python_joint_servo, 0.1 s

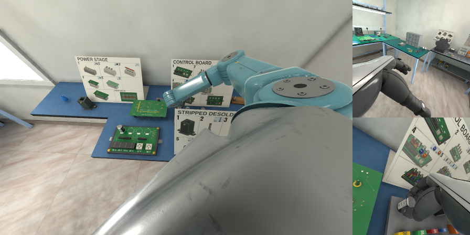R joints 65 51 -104 93 37 -82 138, 426 -396 838, 0 0 -100, 25 -97 0, 22, tips 15 28 124, 22 65 125, 4 65 124. L joints 133 37 -134 141 66 -106 -148, 421 297 1185, 76 11 -64, 15 -99 0, 96, tips 15 12 123, 21 -106 124, 4 -106 125. Torso joints 404. Base. Head -44 56. Camera 90 -49 1448, 40 -38 -83, -69 -72 0
right.servo_j([1.139, 0.895, -1.818, 1.628, 0.653, -1.425, 2.405])
right.gripper.move(0.022)
right.move_thumb(0.015, 0.028, 0.124)
right.move_index(0.022, 0.065, 0.125)
right.move_middle(0.004, 0.065, 0.124)
left.servo_j([2.327, 0.639, -2.331, 2.470, 1.150, -1.855, -2.585])
left.gripper.move(0.096)
left.move_thumb(0.015, 0.012, 0.123)
left.move_index(0.021, -0.106, 0.124)
left.move_middle(0.004, -0.106, 0.125)
torso.move(0.404)
base.move(0.000, 0.000, 0.000)
head.move(-0.762, 0.979)

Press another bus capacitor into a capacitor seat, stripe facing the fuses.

right.servo_j([1.175, 0.925, -1.816, 1.683, 0.672, -1.459, 2.396])
right.gripper.move(0.007)
right.move_thumb(0.017, 0.047, 0.118)
right.move_index(0.020, 0.051, 0.121)
right.move_middle(0.004, 0.059, 0.123)
left.servo_j([2.326, 0.639, -2.331, 2.470, 1.149, -1.855, -2.584])
